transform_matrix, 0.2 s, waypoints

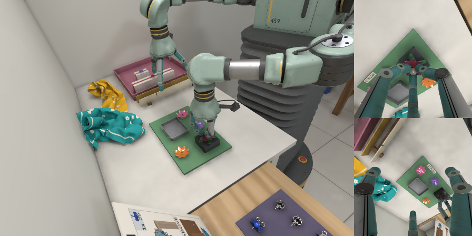R 519 -229 197, 0 0 -100, -5 100 0, 142, tips 0 -82 147, 71 41 147, -71 41 147. L 560 -2 72, 0 0 -100, 43 90 0, 11, tips 0 13 146, 11 -6 146, -12 -7 147. Base. Camera 902 329 562, -43 -62 -65, -74 66 -14
right matrix: -0.999 -0.055 0.001 0.519 -0.055 0.999 0.001 -0.229 -0.001 0.001 -1.000 0.197; gripper: 0.142; thumb: 0.000 -0.082 0.147; index: 0.071 0.041 0.147; middle: -0.071 0.041 0.147
left matrix: -0.903 0.430 0.000 0.560 0.430 0.903 -0.001 -0.002 0.000 -0.001 -1.000 0.072; gripper: 0.011; thumb: 0.000 0.013 0.146; index: 0.011 -0.006 0.146; middle: -0.012 -0.007 0.147
base: 0.000 0.000 0.000

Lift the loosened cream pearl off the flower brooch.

right matrix: -0.998 -0.055 0.001 0.519 -0.055 0.998 0.001 -0.229 -0.001 0.001 -1.000 0.197
left matrix: -0.983 -0.183 0.000 0.560 -0.183 0.983 0.000 -0.003 0.000 0.000 -1.000 0.074; gripper: 0.000; thumb: 0.000 0.006 0.143; index: 0.002 -0.003 0.141; middle: -0.002 0.002 0.141
